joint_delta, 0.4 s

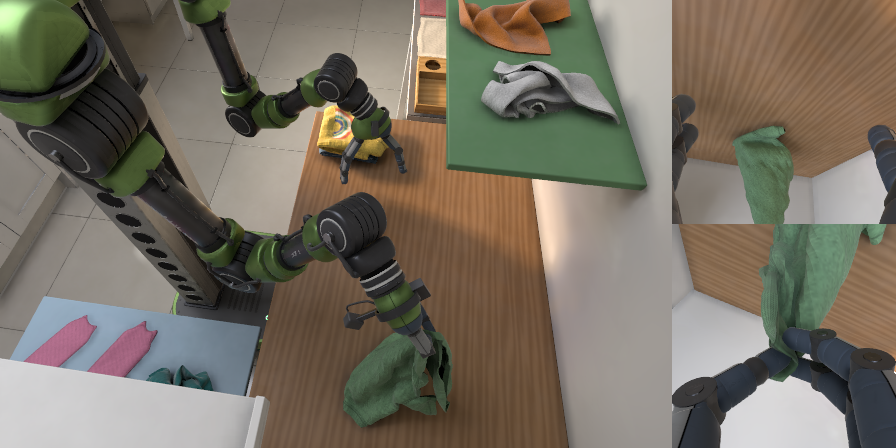R joints 10 20 126 -34 -89 -133, 598 -381 1126, 50 -13 -85, -32 89 -32, 0, tips 0 -4 141, 12 8 145, -12 7 144. L joints -21 3 133 -7 -88 -134, 485 28 1017, 16 -45 -88, 95 31 1, 126, tips 0 73 145, 12 -71 146, -12 -72 146. Torso joints 626. Base. Camera 481 -572 1766, -7 51 -86, 99 14 0

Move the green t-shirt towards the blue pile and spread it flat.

R470538544513493471500t500512493i500487494m500487494 L507491500529534528500t500500500i500499500m500500500 B500500500
